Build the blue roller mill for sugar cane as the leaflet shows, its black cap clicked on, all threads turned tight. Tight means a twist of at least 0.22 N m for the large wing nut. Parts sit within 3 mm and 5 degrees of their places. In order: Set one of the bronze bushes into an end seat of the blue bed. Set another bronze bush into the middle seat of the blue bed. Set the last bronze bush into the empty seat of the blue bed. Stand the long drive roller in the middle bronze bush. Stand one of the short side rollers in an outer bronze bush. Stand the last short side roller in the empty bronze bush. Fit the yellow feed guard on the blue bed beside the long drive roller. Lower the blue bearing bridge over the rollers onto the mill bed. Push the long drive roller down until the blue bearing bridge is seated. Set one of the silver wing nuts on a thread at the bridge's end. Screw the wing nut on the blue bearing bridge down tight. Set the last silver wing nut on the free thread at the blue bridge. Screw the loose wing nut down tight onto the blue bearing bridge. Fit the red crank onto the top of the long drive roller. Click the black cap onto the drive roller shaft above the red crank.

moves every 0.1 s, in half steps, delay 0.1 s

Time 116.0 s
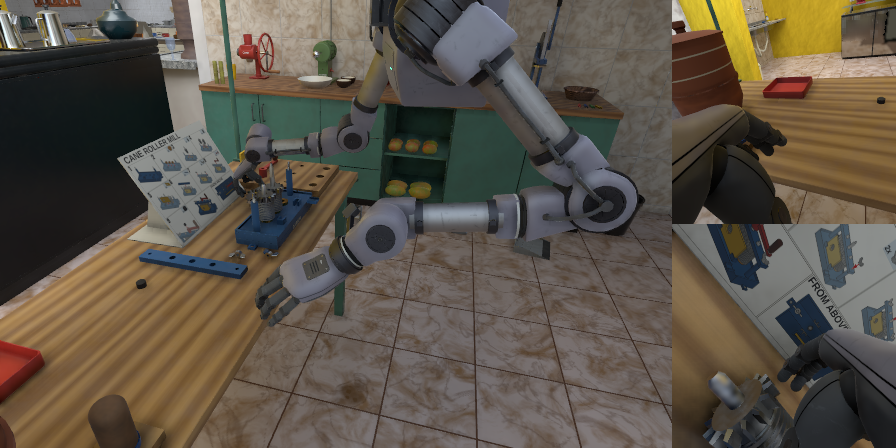C529 R425651580528594521405523522069t515505624i524588625m505589625r489540566l473538559e512586543 L480620396476590535592510538096t515512623i526395624m505394625r484394622l460398603e595564388

R503502499
R509502496
R515504495
R518506495
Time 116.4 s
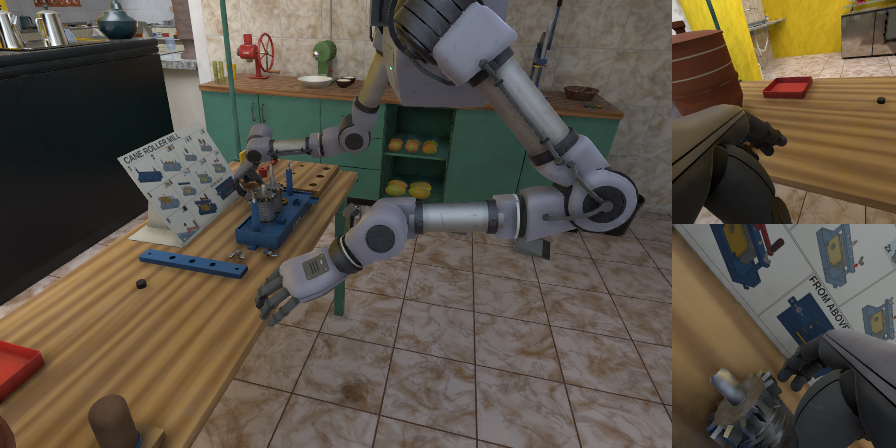C529 R427651580527594521405522522065t515509625i524588625m505589625r489540566l473538559e514587543 L480620396476590535592510538096t515512623i526395624m505394625r484394622l460398603e595564388

R515510495t501503500
R512514496t500501500
R508514498t499496499
R506510499t499494499
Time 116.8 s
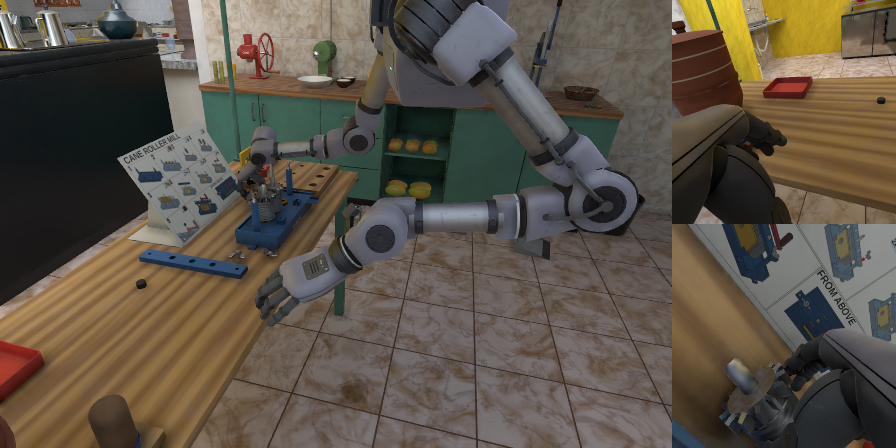C529 R429653579527594522405522522064t516510625i524588625m505589625r489540566l473538559e516588543 L480619396476590535592510538096t515512623i526395624m505394625r484394622l460398603e595564388

hold
hold
Rt500505500i500496500m500497500
Rt500507500i499494500m500495500
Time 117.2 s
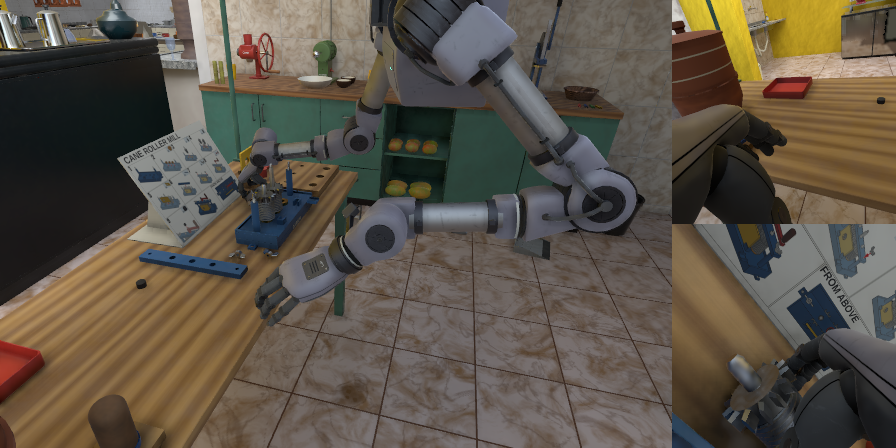C529 R430653579527594521405522522066t515507624i524588625m505588625r489540566l473538559e516588543 L480620396476590535592510538096t515512623i526395624m505394625r484394622l460398603e595564388

Rm500495500
Rt500505500i499494500m500495500
Rt500504500i499495500m500495500
Rt500504500i500495500m500495500
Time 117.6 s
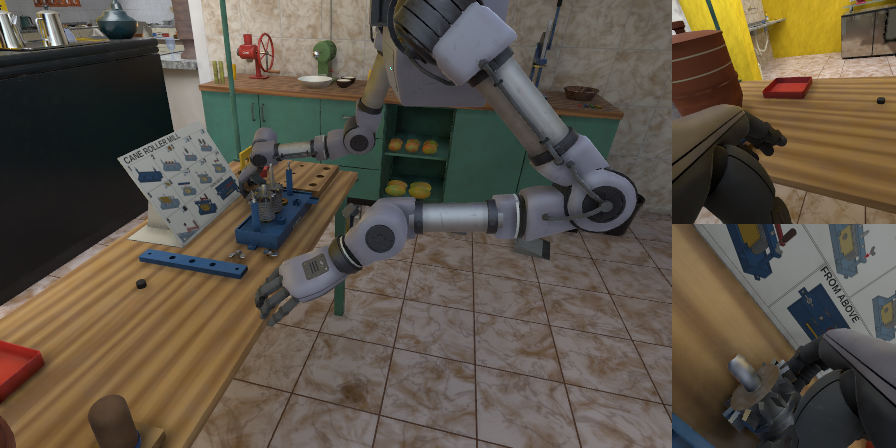C529 R430653579527594521405522522053t515514624i524580625m505582625r489540566l473538559e516588543 L480620396476590535592510538096t515512623i526395624m505394625r484394622l460398603e595564388

Rt500499500i500500501m500495500
Rt500504500i500498500m500498500
Rt501517498i499491499m500492498r500500498l500500499
Rt502530493i499485497m500487496r500500497l500500497
Rt503534491i499483497m500484495
Rt503535490i499481496m500482495r500500497
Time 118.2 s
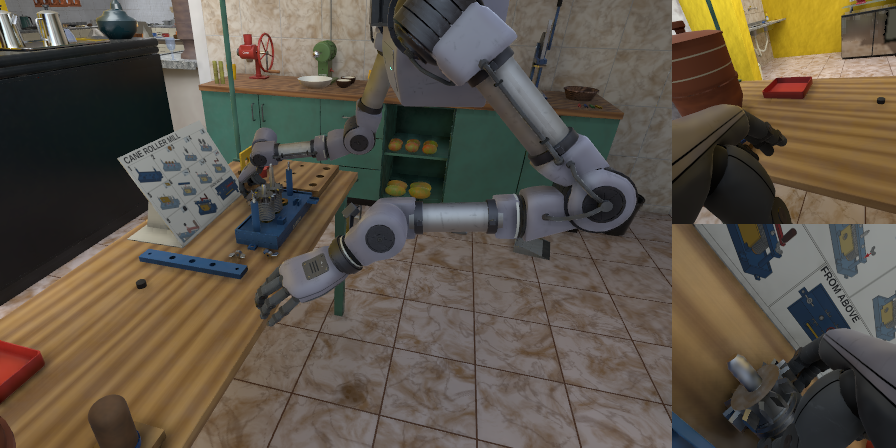C529 R430653579527594521405522522048t515516624i523579625m505579625r489540564l473538557e516588543 L480620396476590535592510538096t515512623i526395624m505394625r484394622l460398603e595564388

Rr500500497l500500498
Rl500500498
Rr500500497l500500498
Rl500501498
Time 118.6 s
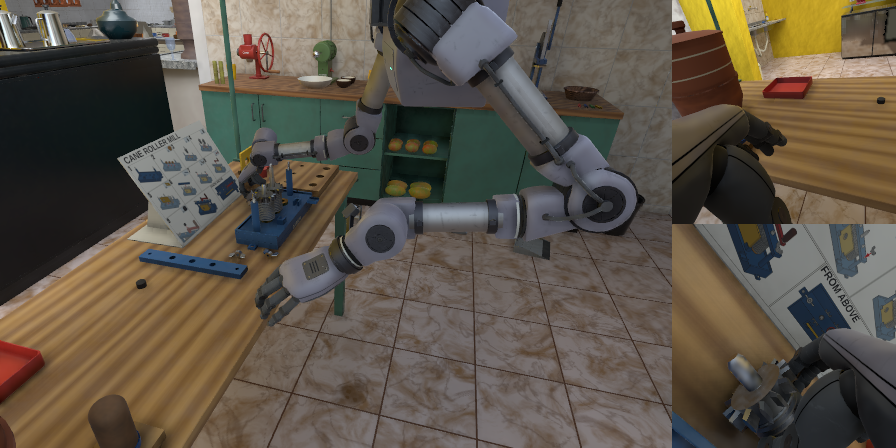C529 R430653579527594521405522522048t515517624i523579625m505579625r489540560l473538554e516588543 L480620396476590535592510538096t515512623i526395624m505394625r484394622l460398603e595564388

hold
R501490498r500501497l500501498
R501464498
R499444502496502502500
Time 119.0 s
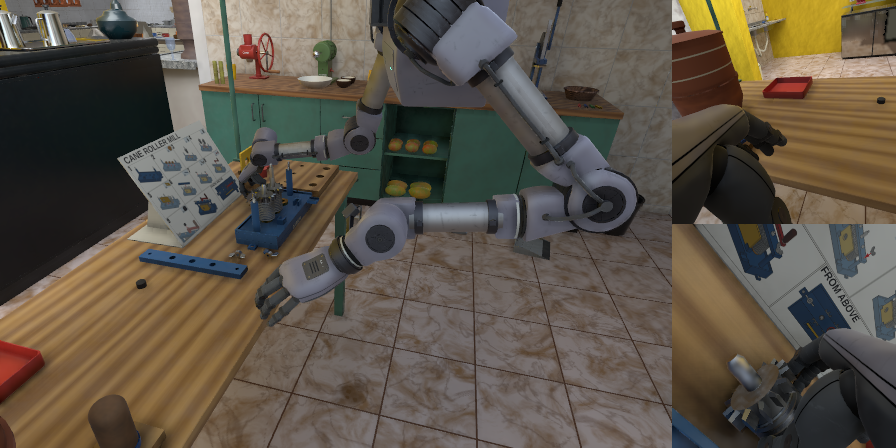C529 R431652579528594521405523522047t515517624i523579625m505579625r488541557l473539552e517588543 L480620396476590535592510538096t515512623i526395624m505394625r484394622l460398603e595565388

R490436508487506509500r500501499l500501499
R489442510478508512500
R492460509471510512500
R495474508468512513500
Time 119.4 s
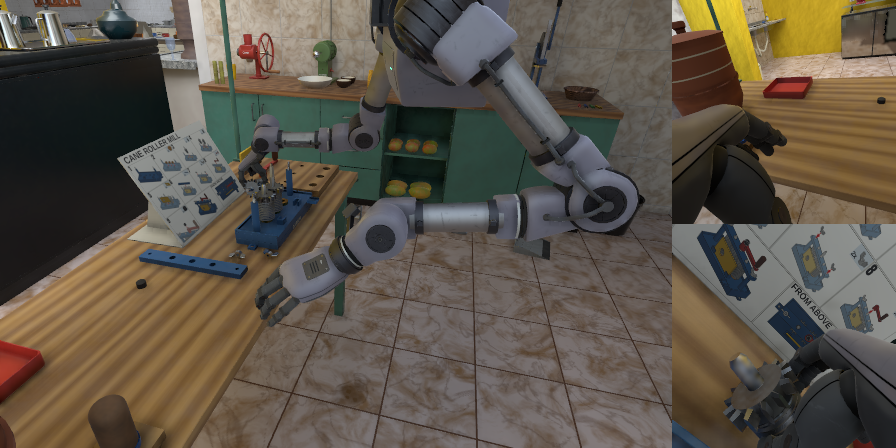C529 R430643579522597506405520524047t515517624i523579625m505579625r488542556l472540551e521586551 L481619396476590535592510538096t515512623i526395624m505394625r484394622l460398603e595564388

R495484508467512515500
R495484508467512515500
R495484508467512515500
R496484507467512515500
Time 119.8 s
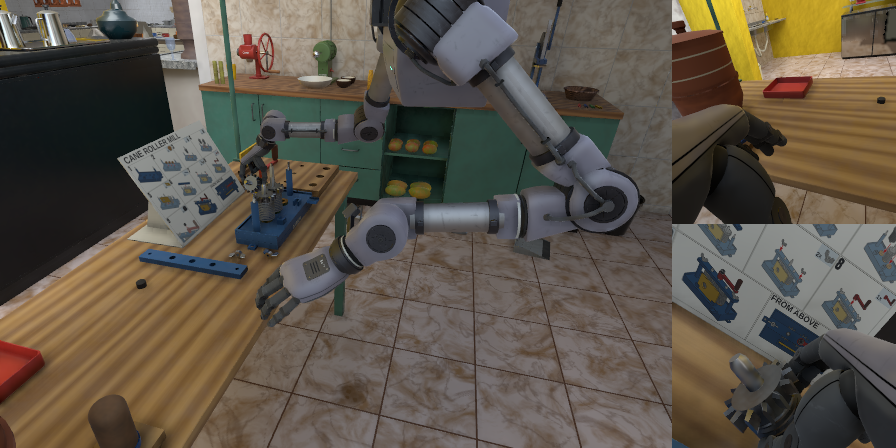C529 R429641579512598482406517528047t515517624i523579625m505579625r488542556l472540551e525582561 L481619396476590535592510538096t515512623i526395624m505394625r484394622l460398603e595564388

R497486508467512515500
R497486508469512516500
R497486508469512518500
R497486508469512518500
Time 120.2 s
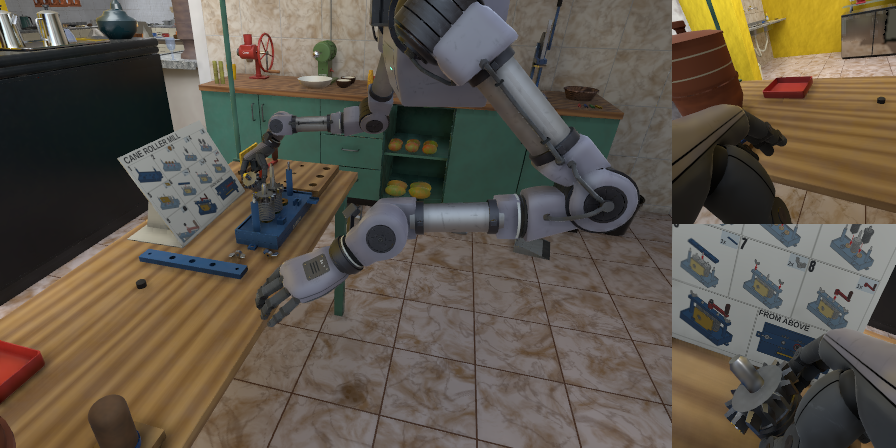C529 R428640579498591459406513533047t514517624i523579625m505579625r488542556l472540551e529578569 L481619396476590535592510538096t515512623i526395624m505394625r484394622l460398603e595564388

R497488508469512518500
R497490508469512518500
R498490506471512520500t507534490r500501500
R498490506472512522500
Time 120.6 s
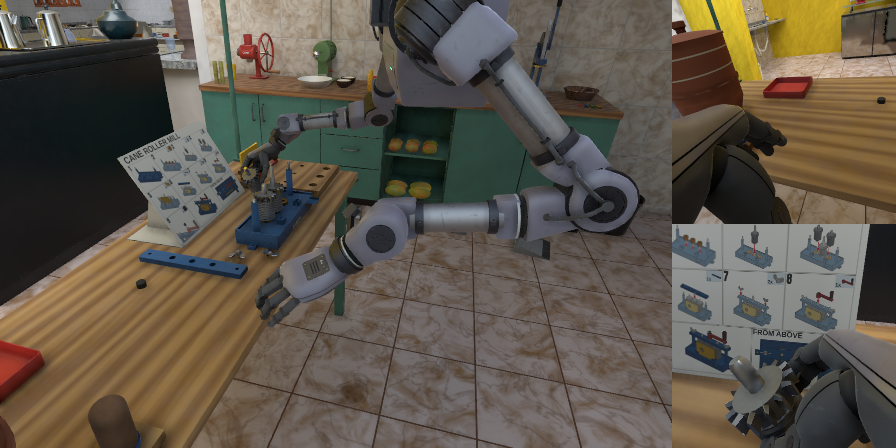C529 R427638579483579441408508538047t513517624i523578625m505579625r488542556l472540551e533574575 L481619396476590535592510538096t515512623i526395624m505394625r484394622l460398603e595564388

R498490506472512522500
R500492507470512521500
R498490506470512521500
R498490503472512522500
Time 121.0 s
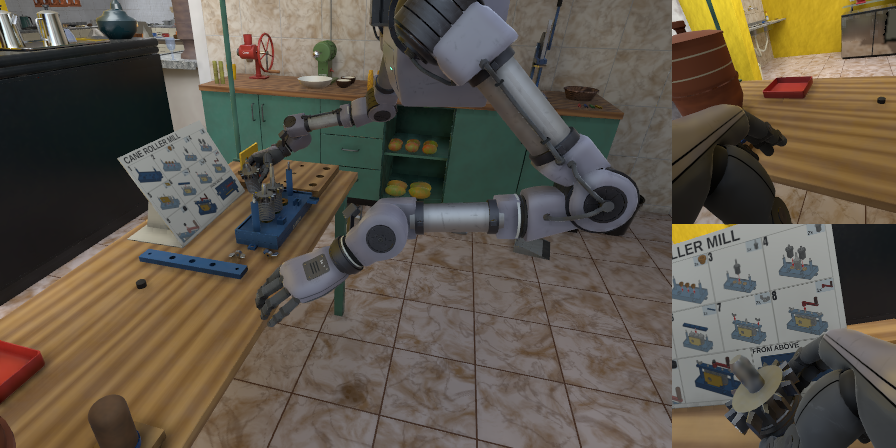C529 R427637579466562429411503545047t514517624i523578625m505579625r488543556l472540551e534572578 L481619396476590535592510538096t515512623i526395624m505394625r484394622l460398603e595564388

R498490503472512522500
R498498503474510519500
R498506503476508516500
R496518502483506513500t508534490
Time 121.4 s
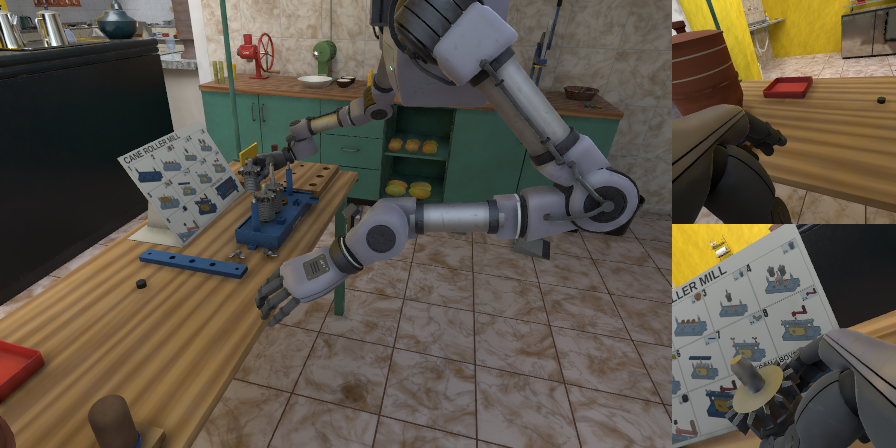C529 R426637580453543423414499552047t513517624i523578625m505579625r488543556l472540551e530572577 L481620396476590535592510538096t515512623i526395624m505394625r484394622l460398603e595564388

R496530502490504508500
R497528501
R499514502
hold
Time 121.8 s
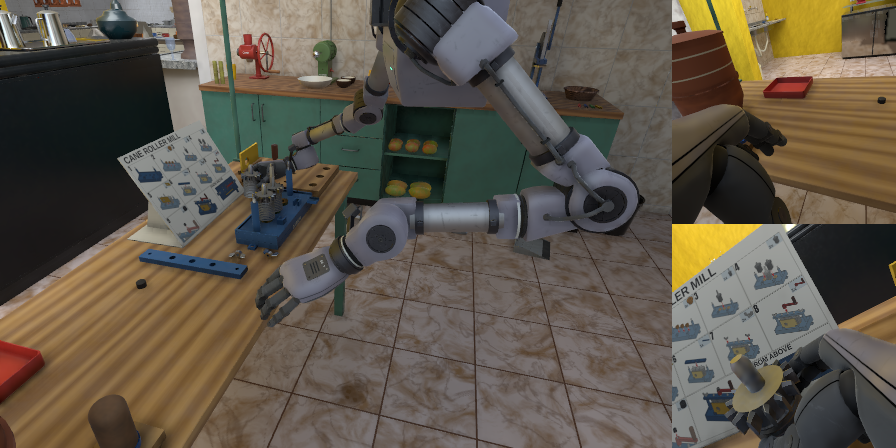C529 R426643579450538422415498553047t514516624i523578625m505579625r488543556l472540551e523574574 L480619396476590535592510538096t515512623i526395624m505394625r484394622l460398603e595564388

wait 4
R498494503
hold
hold
hold
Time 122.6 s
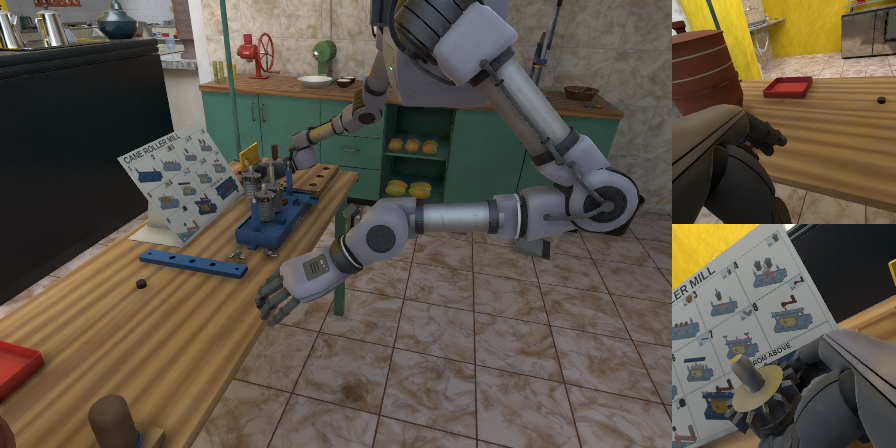C529 R426642579450538422415498553047t514516624i523578625m505579625r488543556l472540551e523574574 L481620396476590535592510538096t515512623i526395624m505394625r484394622l460398603e595564388

R496496502t508535490m500483496
R494498501502500497500
R493502500503500495500
R496504500504500493500
R494504501503500495500
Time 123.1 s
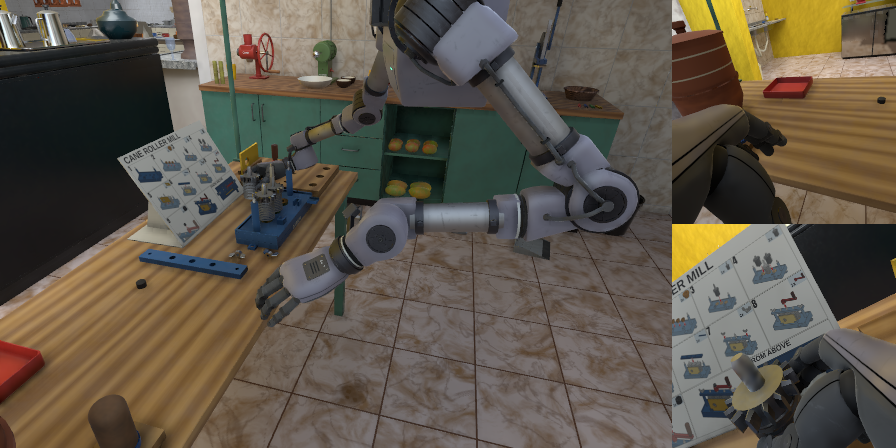C529 R425644579452541423415500553047t516516624i523578625m505578625r488543556l472540551e523574573 L481620396476590535592510538096t515512623i526395624m505394625r484394622l460398603e595564388

R496504502502500497500
R496504502503500499500
R499504502
R499506502
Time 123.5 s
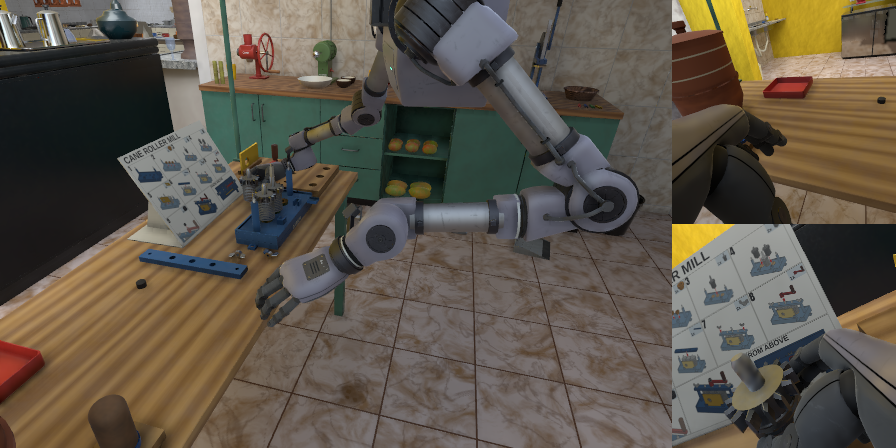C529 R425646579452543423415501553047t516516624i523578625m505578625r488543556l472540551e522575572 L481620396476590535592510538096t515512623i526395624m505394625r484394622l460398603e595564388

R498506503
R498506503
R499496502
R503494499
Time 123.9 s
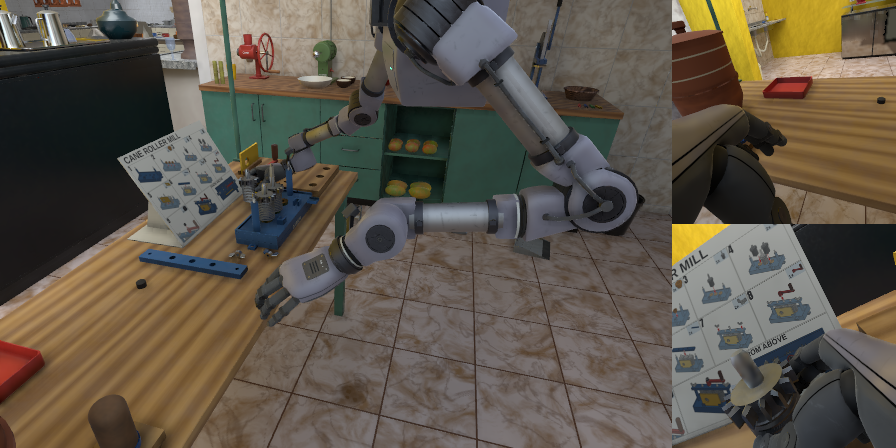C529 R424646579452543423415500553047t519516625i523578625m505578625r488543556l472540551e521574572 L480620396476590535592510538096t515512623i526395624m505394625r484394622l460398603e595564388

Rt502535490m500485496
hold
hold
hold
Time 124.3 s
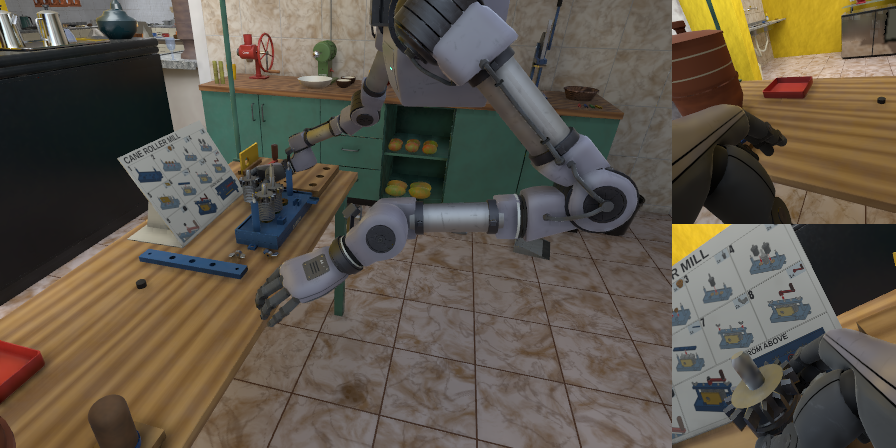C529 R425646579452543423415501553047t517516624i523578625m505578625r488543556l472540551e522575572 L480620396476590535592510538096t515512623i526395624m505394625r484394622l460398603e595564388

hold
R501498503502500501500
R502498501503500502500
R500498500503500502500
R500502500t503527494i499486498m500488497
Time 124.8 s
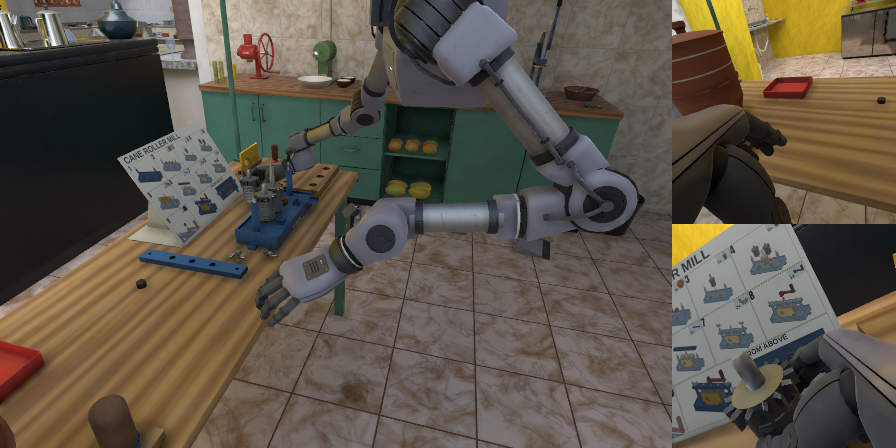C529 R425646579452544424415499553047t516516624i523578625m505578625r488543556l472540551e522575572 L480620396476590535592510538096t515512623i526395624m505394625r484394622l460398603e595564388

R500502500t501509499i500495500m500496499
Rt499500500i500501500m500501500
Rt499500500
Rt499500500i500501500m500501500
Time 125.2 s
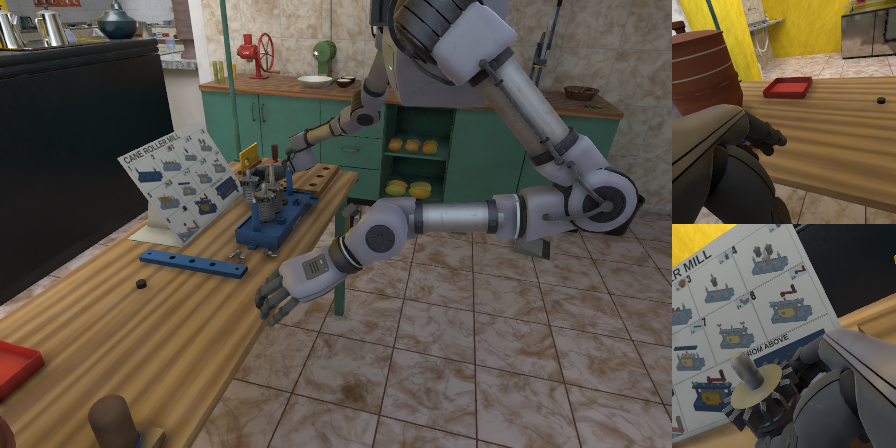C529 R425646579452544424415498553051t516514625i523579625m505579625r488543556l472540551e522575572 L480620396476590535592510538096t515512623i526395624m505394625r484394622l460398603e595564388

Rt500500499i500501500m500501500
Rt500498500i500503500m500503500
Rt500493500i501506500m500506500r500499503l500499502
Rt499491500i501509500m500509500r500498506l500499504
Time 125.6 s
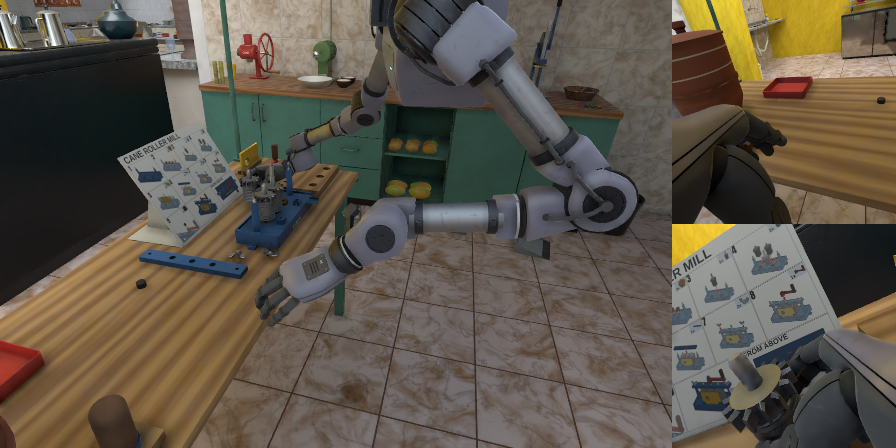C529 R425646579452544424415499553057t516511624i524583625m505582625r488543557l472540552e522575572 L480620396476590535592510538096t515512623i526395624m505394625r484394622l460398603e595564388

Rt499491500i501510500m500510500r500497507l500499504
Rt499495500m500506500r500499506l500499505
Ri500502500m500502500r500499504l500499504
Ri500499500
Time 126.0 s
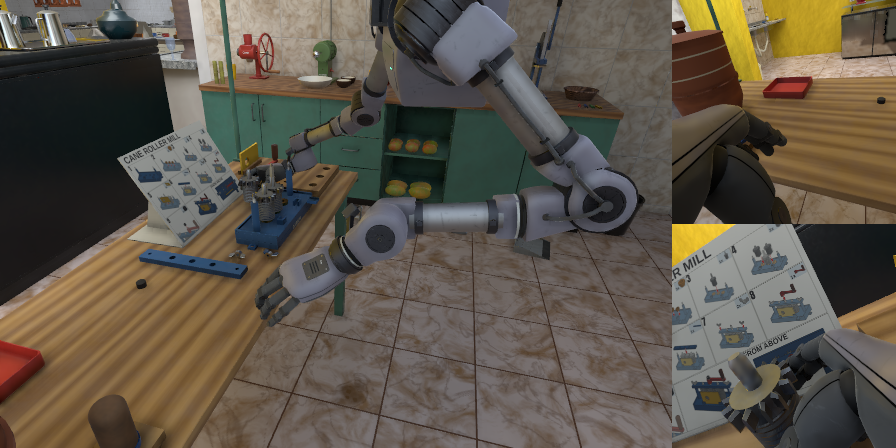C529 R425646579452544424415499553074t515503625i525592625m505591626r489540565l473538558e522575572 L480620396476590535592510538096t515512623i526395624m505394625r484394622l460398603e595564388

Ri500498500l500499502
Rt500501500r500500501
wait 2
R501498503
R505496508
R511490516
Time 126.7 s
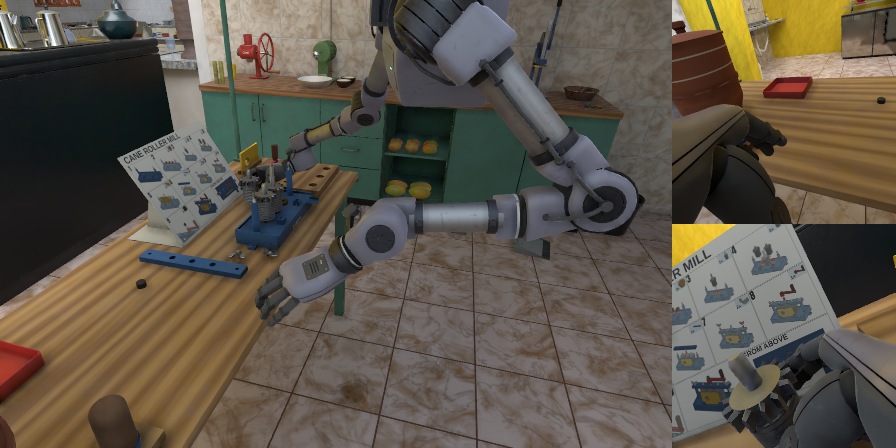C529 R425646579452544424415499553073t515503625i524590625m505591626r489540566l473537559e522575573 L480620396476590535592510538096t515512623i526395624m505394625r484394622l460398603e595564388

R517484525
R522478536
R525476542
R529474547
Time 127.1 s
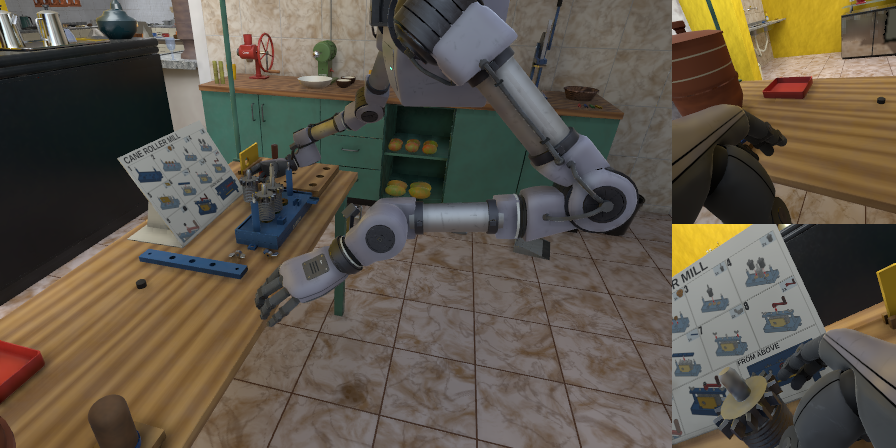C529 R430642586452544424415499553073t515503625i524590625m505591626r489540566l473537559e526571577 L480620396476590535592510538096t515512623i526395624m505394625r484394622l460398603e595564388

R526470545t500498500i500502500m500502500
R516462527506496499500t500496500i500504500m500504500
R503454507512492496500
R494464491519488493500
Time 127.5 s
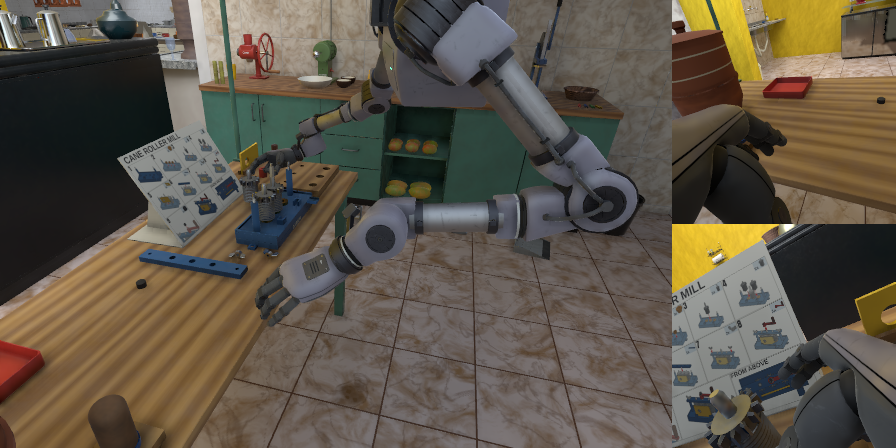C529 R433635592455548425414498551079t515500625i525594625m505594626r489540566l473537559e533566584 L480620396476590535592510538096t515512623i526395624m505394625r484394622l460398603e595564388

R490478486525484490500
R488486485531480489500
R488488485532480490500
R488488485531480489500
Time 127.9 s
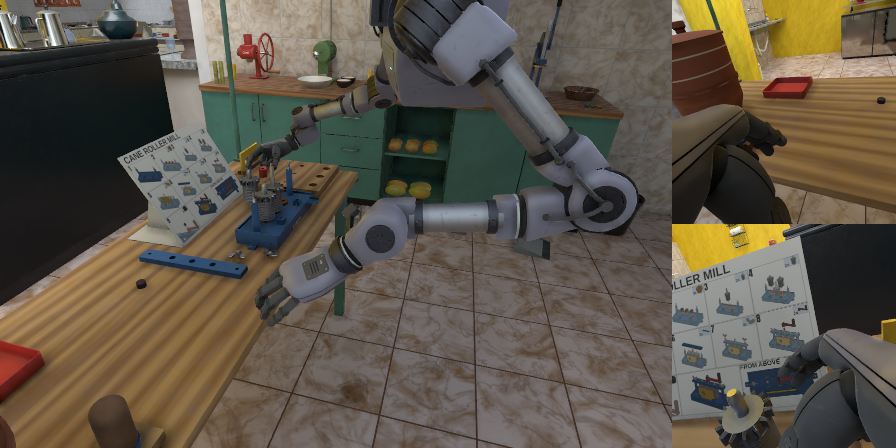C529 R432632589468566432408495538080t515499624i525594625m505595626r489540566l473537559e536564586 L480620396476590535592510538096t515512623i526395624m505394625r484394622l460398603e595564388

R488488485531480489500
R487486487534480488500
R490488486532482490500
R489488484534480491500
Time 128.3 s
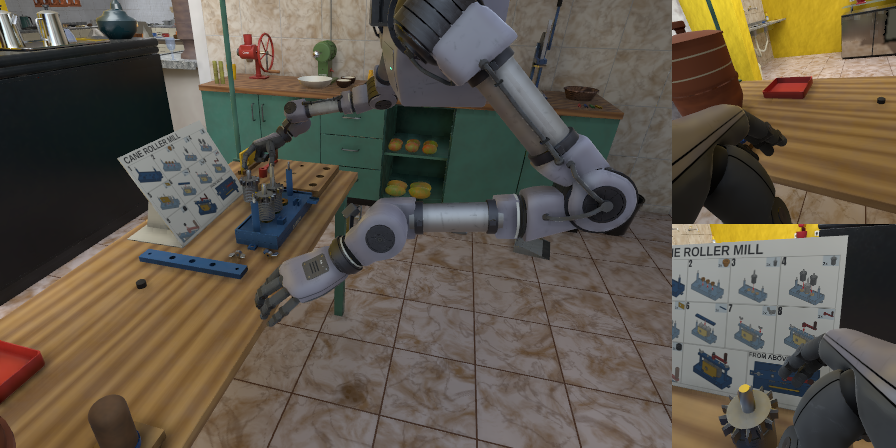C529 R430629587483582445403496524080t515499624i525594625m505595626r489540566l473537559e535565585 L480620396476590535592510538096t515512623i526395624m505394625r484394622l460398603e595564388

R489490484533480493500
R489488484534480495500
R491490485534480495500
R491490485534480498500
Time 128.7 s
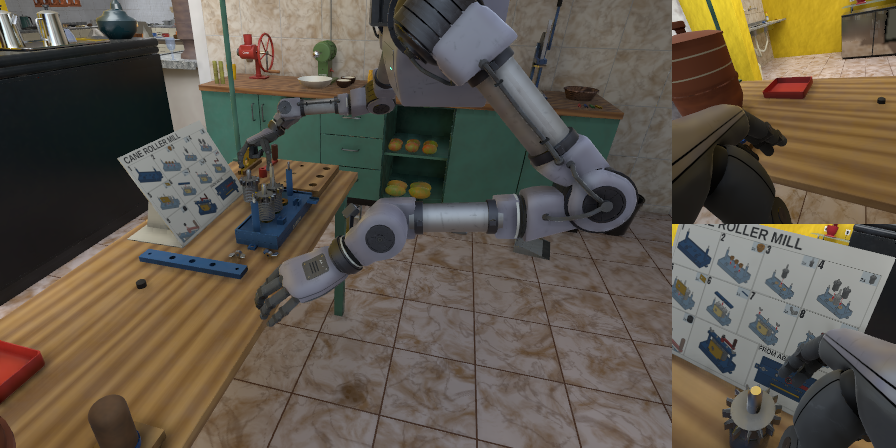C529 R428627584495595468400497507080t515499624i525594625m505595626r489540566l473537559e533569581 L480620396476590535592510538096t515512623i526395624m505394625r484394622l460398603e595564388

R492490483533480500500
R492490483535480501500
R492490483535480501500
R492492483534480503500
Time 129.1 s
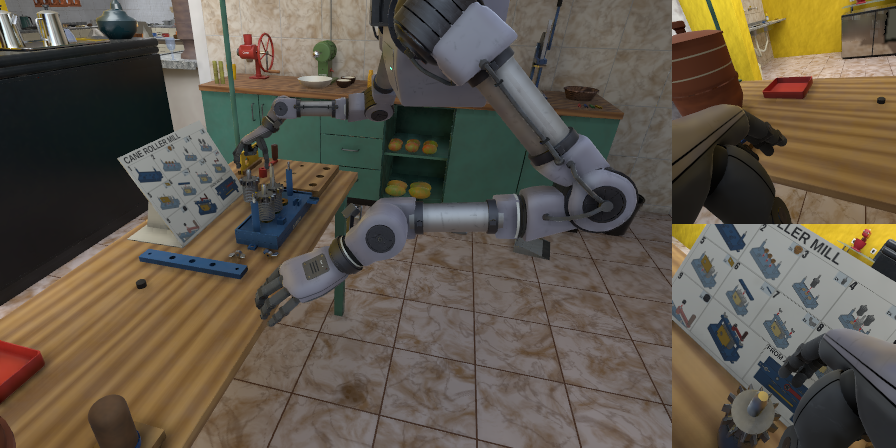C529 R426626582497599489400496493080t515499624i525594625m505595626r489540566l473537559e532573576 L480620396476590535592510538096t515512623i526395624m505394625r484394622l460398603e595564388

R492492483532480501500
R494492484532480501500
R494492484531482500500
R494494487526486500500
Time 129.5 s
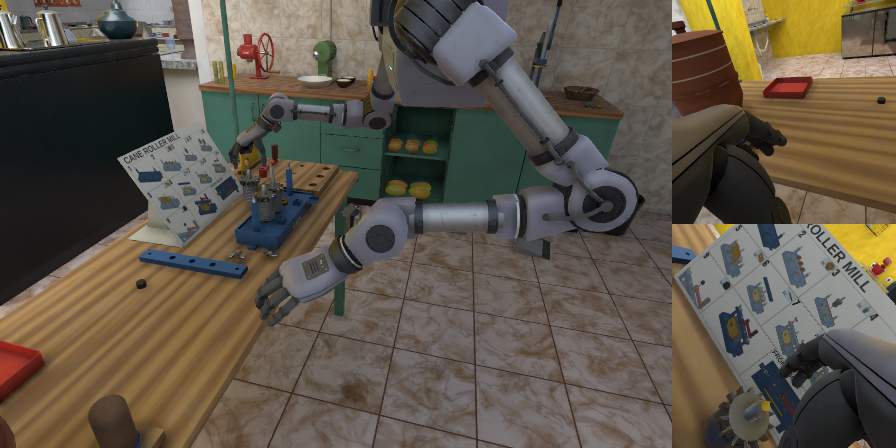C529 R425624579496599514403499477080t515499624i525594625m505595626r489540566l473537559e530578569 L480620396476590535592510538096t515512623i526395624m505394625r484394622l460398603e595564388

R495496490519490500500
R498498496509494501500
hold
R502500501
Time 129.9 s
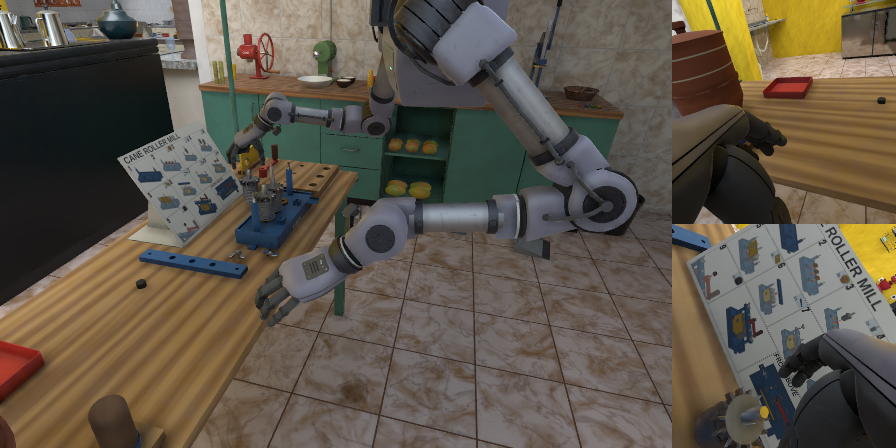C529 R424623578495598519403500474080t515499624i525594625m505595626r489540566l473537559e530580566 L480619396476590535592510538096t515512623i526395624m505394625r484394622l460398603e595564388

R500500500500500500500
R499504497
R499520497500502500500
R502536497502504501500
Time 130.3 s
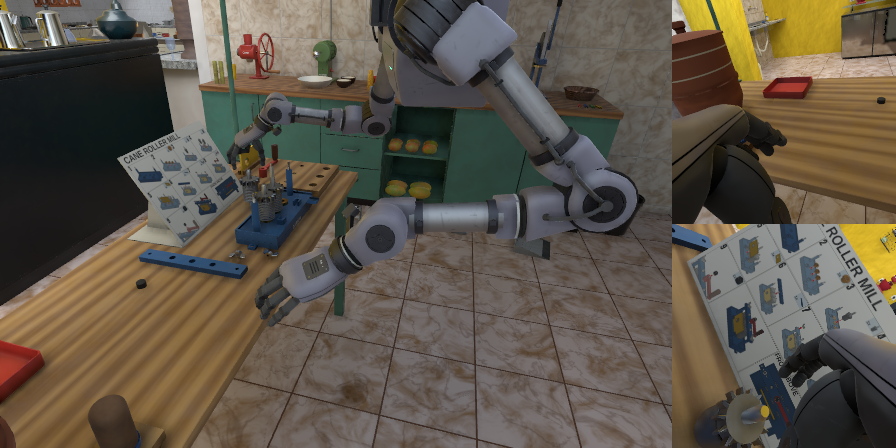C529 R424625578495598520403500474080t515499624i525594625m505595626r489540566l473537559e529581564 L480620396476590535592510538096t515512623i526395624m505394625r484394622l460398603e595564388

R503542495502504501500
R502540497500504500500
R501534498
R500528500
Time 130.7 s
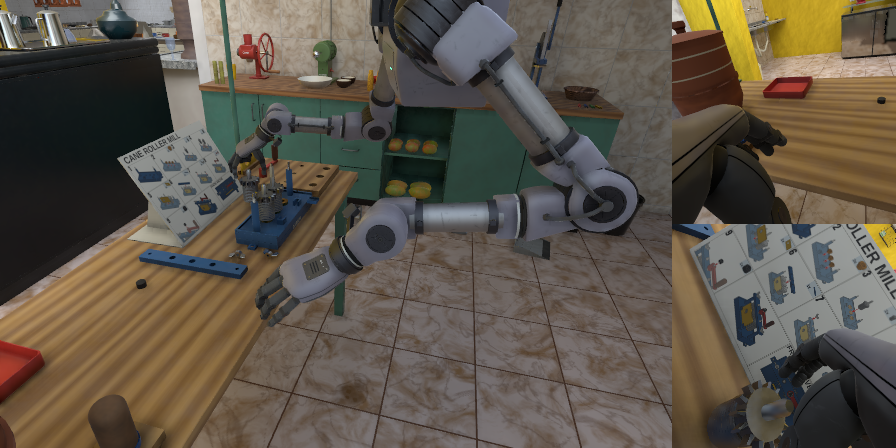C529 R425634578495598520403500477080t515499624i525594625m505595626r489540566l473537559e529583560 L480619396476590535592510538096t515512623i526395624m505394625r484394622l460398603e595564388

R500530500
R500526500
R500516500
hold
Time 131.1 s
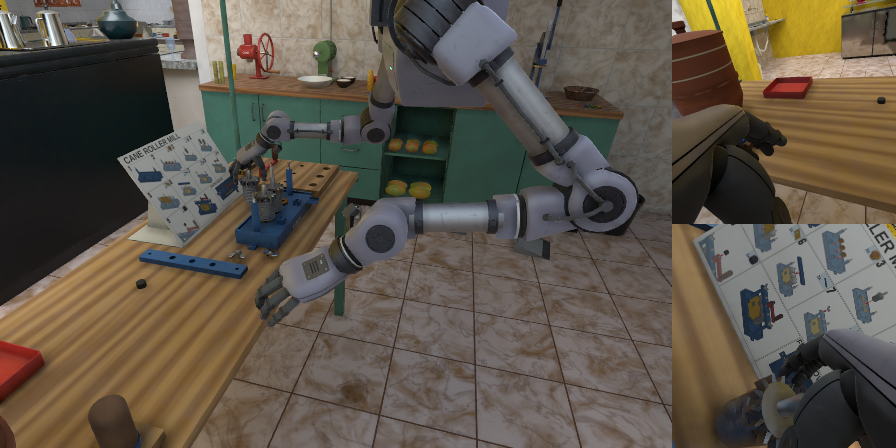C529 R425638578495598520403500477080t515499624i525594625m505595626r489540566l473537559e529584558 L480619396476590535592510538096t515512623i526395624m505394625r484394622l460398603e595564388

hold
Rt500501500i500498500m500499500
Rt500504500i500495500m500495500
hold
Rt500504500i500495500m500495500
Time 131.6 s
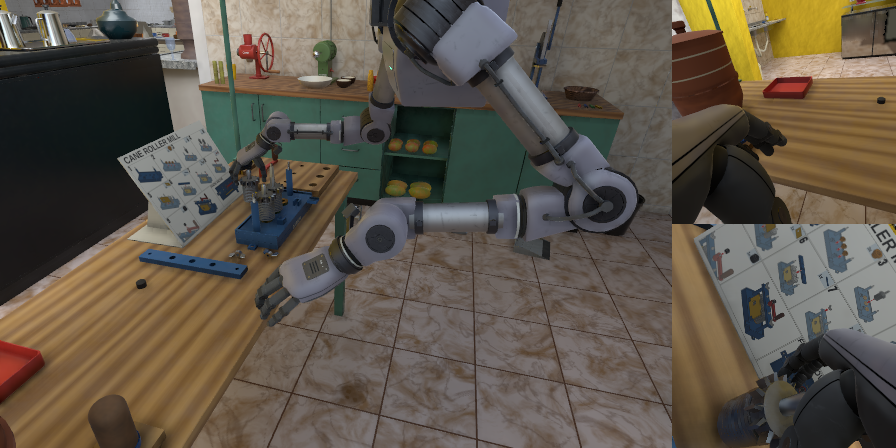C529 R425638578495598520403500477074t515502625i524590625m505591626r489540566l473537559e529584558 L480620396476590535592510538096t515512623i526395624m505394625r484394622l460398603e595564388

Rt500504500i500495500m500495500
Rt500504500i500495500m500495500
Rt500504500i500499500m500495500
Rt500504500i500501500m500495500
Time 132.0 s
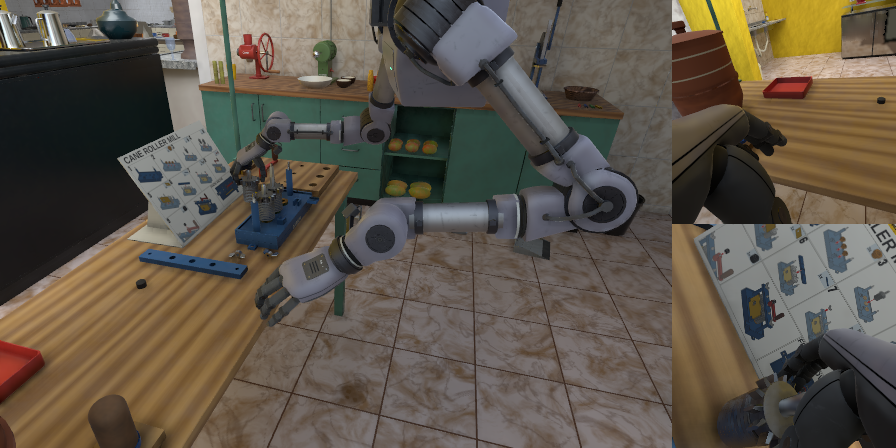C529 R425638578495598520403500477065t515506624i524586625m505585626r489540566l473537559e529584558 L480619396476590535592510538096t515512623i526395624m505394625r484394622l460398603e595564388

Rt500504500m500495500
Rt500504500m500495500
Rt500504500m500499500
Rt499500500i500499500m500499500
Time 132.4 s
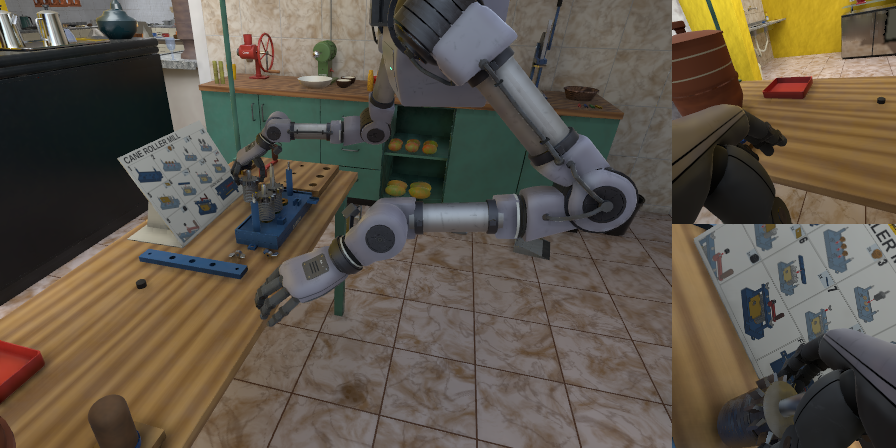C529 R425638578495598520403500477060t515510624i524588625m505582626r489540566l473537559e529584558 L480620396476590535592510538096t515512623i526395624m505394625r484394622l460398603e595564388

Rt501512499i499493500m500493498r500500499l500501499
Rt502525496i499486500m500487497r500500497l500500498
Rt503534492i499482498m500483495l500500497
Ri499484499r500500497
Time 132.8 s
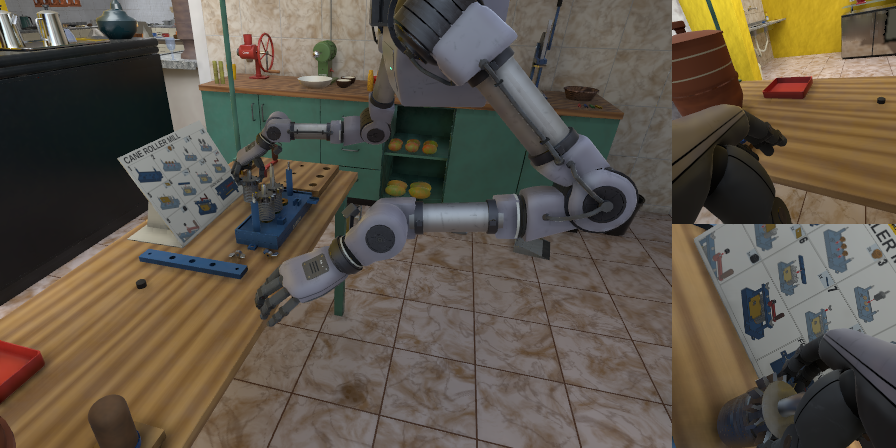C529 R425638578495598520403500477050t515516624i524583625m505579625r489540563l473537557e529584558 L480620396476590535592510538096t515512623i526395624m505394625r484394622l460398603e595564388

Rt502533491i499482497m500481495r500500497l500500498
Rt502533491i499482497m500480495l500500498
Rt503534491i499481497r500500497l500500498
Rm500479495r500501497l500500498
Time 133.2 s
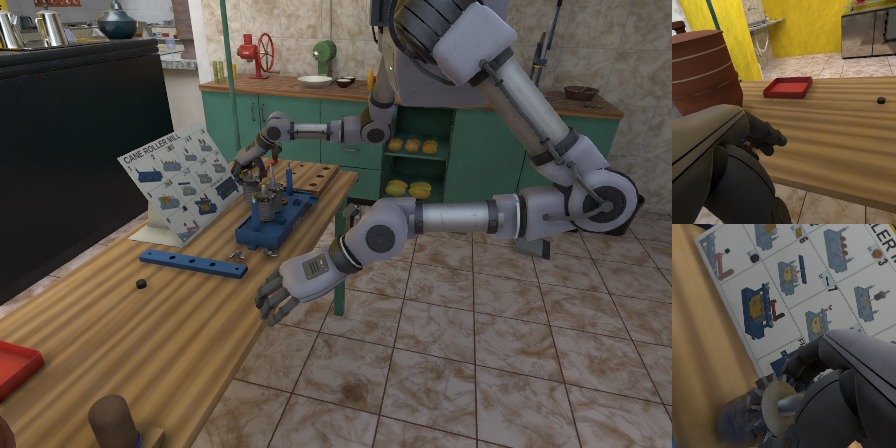C529 R425638578495598520403500477049t515516624i524581625m505579625r489540560l473537555e529584558 L480620396476590535592510538096t515512623i526395624m505394625r484394622l460398603e595564388

hold
Rt503536490i499481498r500501498l500501498
hold
R501500498i499481497m500479494r500501498l500501498
hold
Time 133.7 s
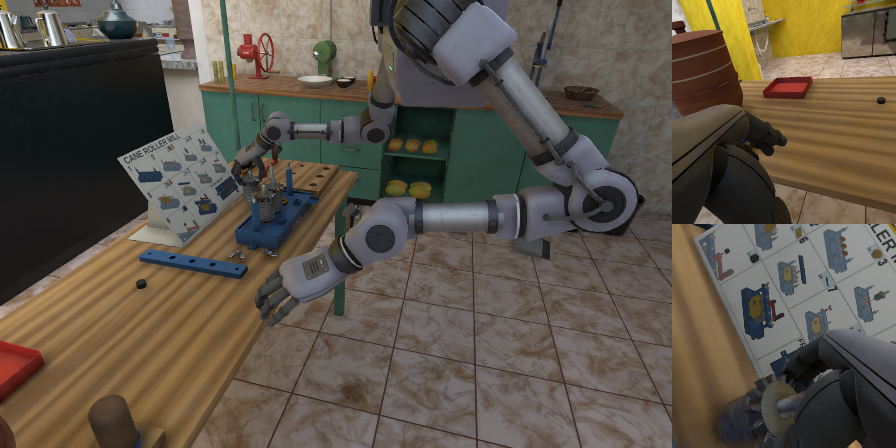C529 R425638578495598520403500477049t515516624i524581626m505578625r488541557l473538553e529584558 L480620396476590535592510538096t515512623i526395624m505394625r484394622l460398603e595564388

hold
Rr500501499l500501499
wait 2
R503474499
R507448497
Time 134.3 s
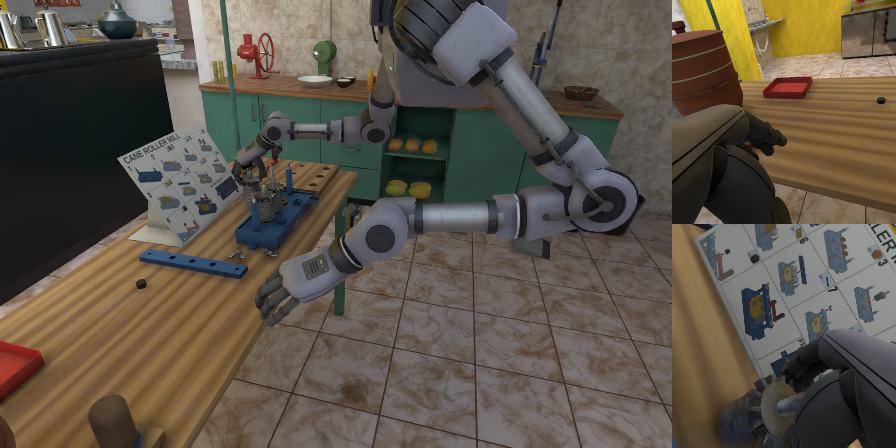C529 R425638577495598520403500477049t514516624i523580626m505578625r488543556l472539551e529584558 L480620396476590535592510538096t515512623i526395624m505394625r484394622l460398603e595565388

R520424491
R535410482497502501500
R564430470496504500500
R583456458494504498500
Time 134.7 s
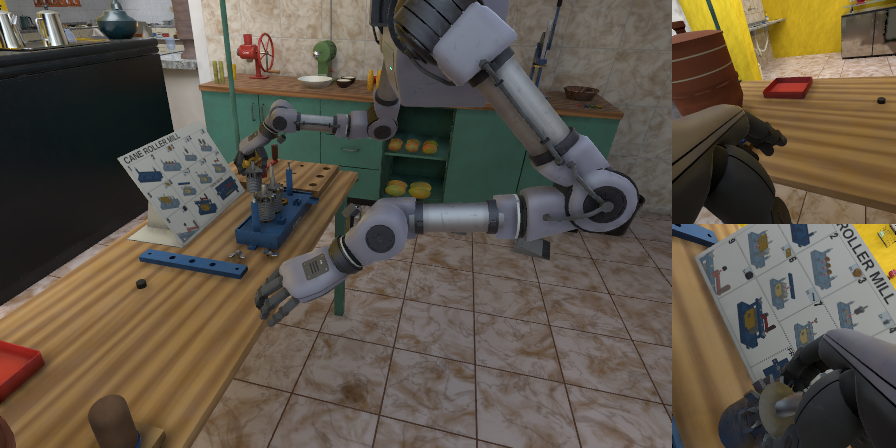C529 R431624574495598519402500478048t515515624i523579625m505578625r488543556l472539551e539580566 L480619396476590535592510538096t515512623i526395624m505394625r484394622l460398603e595564388

R594480453492504497500
R586488457492504497500
R568490467494504498500
R551494475496504500500
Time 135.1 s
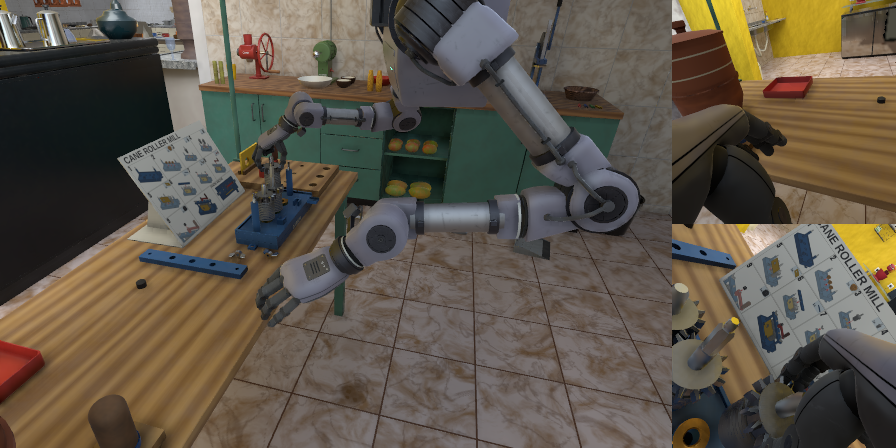C529 R450621565497599515402500481048t515515624i523579625m505578625r488543556l472539551e557575569 L481619396476590535592510538096t515512623i526395624m505394625r484394622l460398603e595564388

R526494486
hold
hold
hold
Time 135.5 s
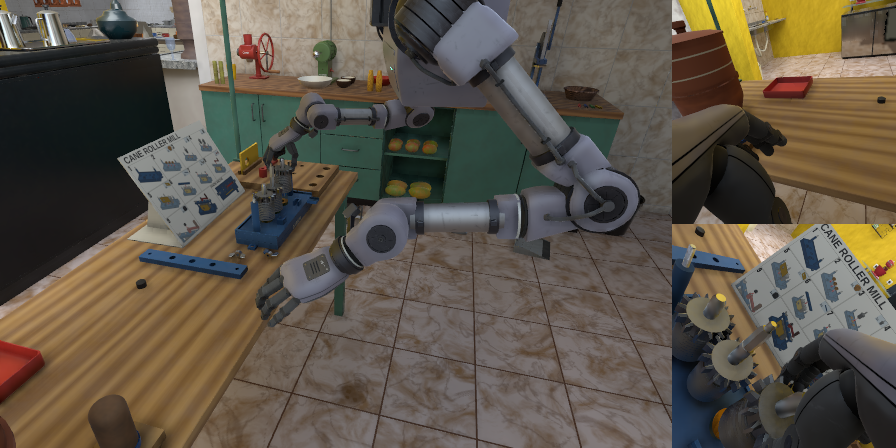C529 R455621562497599513402500482048t515515624i523579625m505578625r488543556l472539551e561574569 L480619396476590535592510538096t515512623i526395624m505394625r484394622l460398603e595564388

hold
hold
R497494501
hold
